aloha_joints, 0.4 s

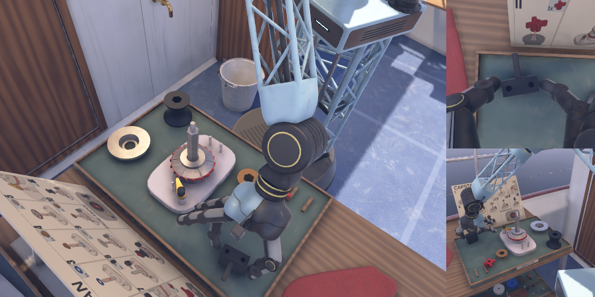R joints -20 56 37 96 96 -35 -3, 657 549 68, 39 17 -91, 38 -92 -1, 66, tips 0 -46 176, 30 124 157, 0 43 178, -30 124 157. Torso joints 584. Camera 820 709 699, -33 -51 -79, -88 47 7
[-0.347, 0.984, 0.646, 1.684, 1.675, -0.613, -0.053, 0.43, 0.000, -0.046, 0.176, 0.030, 0.124, 0.157, 0.000, 0.043, 0.178, -0.030, 0.124, 0.157, 0.584]

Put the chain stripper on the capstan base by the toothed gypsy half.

[-0.347, 0.984, 0.646, 1.684, 1.675, -0.613, -0.054, 0.27, 0.000, -0.038, 0.176, 0.030, 0.124, 0.157, 0.000, 0.033, 0.178, -0.030, 0.124, 0.158, 0.584]
